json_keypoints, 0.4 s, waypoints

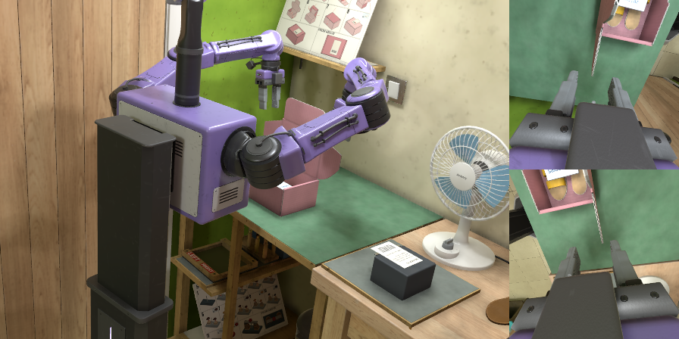R 587 -126 268, -1 14 -99, 99 -16 -3, 47. L 649 215 270, -5 -14 -99, -99 15 3, 47. Base. Camera -941 -1041 864, 72 58 -38, 66 -75 10
{"right": {"points": [588.6, -142.8, 386.7, 554.4, -120.1, 269.1, 620.5, -130.9, 266.9]}, "left": {"points": [654.9, 231.1, 389.0, 616.2, 219.8, 271.1, 682.6, 209.8, 269.3]}, "base": [0.0, 0.0, 0.000]}

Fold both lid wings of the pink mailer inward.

{"right": {"points": [599.5, -143.6, 387.6, 566.1, -121.3, 269.6, 632.3, -131.6, 268.0]}, "left": {"points": [654.4, 231.4, 389.0, 615.6, 220.1, 271.1, 682.1, 210.0, 269.3]}, "base": [-0.1, 0.0, 0.000]}
